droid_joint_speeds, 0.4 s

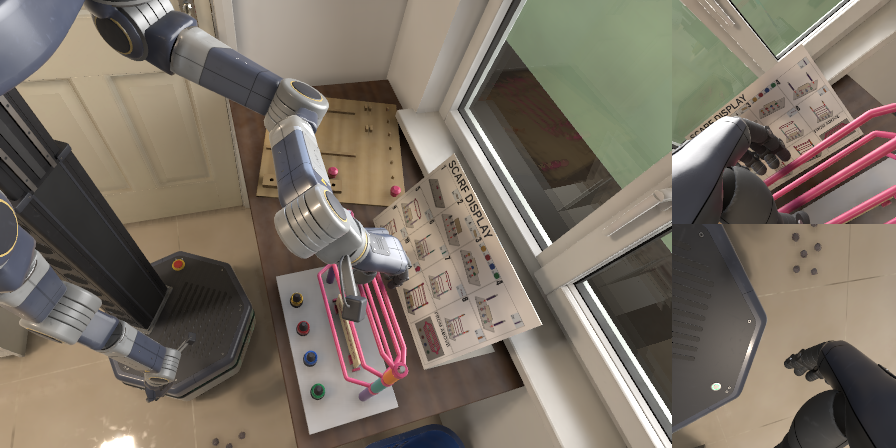R joints 71 0 -66 18 -15 -38 30, 66 -225 464, -81 12 -58, 50 -38 -78, 96, tips 15 -12 123, 21 106 124, 4 106 125, -13 107 122, -28 104 102. L joints -11 77 -62 63 26 -106 84, 572 -64 1070, 1 -2 -100, -88 -47 0, 53, tips 15 -13 124, 21 -81 126, 4 -81 125, -13 -81 121, -28 -83 110. Torso joints 635. Base. Camera 496 -329 1656, -1 53 -85, 97 22 12

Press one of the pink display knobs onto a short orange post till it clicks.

[0.01, 0.00, 0.01, 0.00, -0.01, 0.00, 0.00, 0.00, 0.000, 0.000, 0.000, 0.000, 0.000, 0.000, 0.000, 0.000, 0.000, 0.000, 0.000, 0.000, 0.000, 0.000, 0.000, 0.30, 0.14, 0.08, 0.26, 0.14, -0.13, -0.24, 0.59, 0.001, -0.017, -0.001, 0.000, 0.012, -0.002, 0.000, 0.006, 0.000, 0.000, 0.009, 0.000, 0.000, 0.012, -0.002, 0.000, 0.000, 0.000, 0.000]
